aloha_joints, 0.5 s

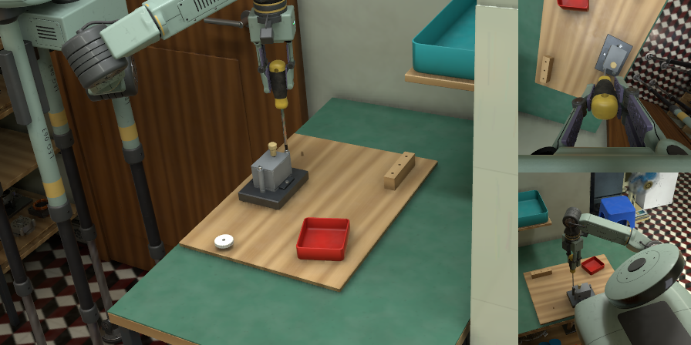R joints 55 117 -68 103 -58 103 125, 644 39 259, 0 0 -100, -92 -38 0, 31. Torso joints 610. Base. Camera 1503 -1283 1008, -49 70 -52, 85 52 -11
[0.955, 2.043, -1.179, 1.800, -1.009, 1.802, 2.183, 0.26, 0.610, 0.000, 0.000, 0.000]

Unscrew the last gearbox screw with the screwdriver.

[0.893, 1.915, -1.098, 1.814, -1.102, 1.913, 1.073, 0.00, 0.610, 0.000, 0.000, 0.000]
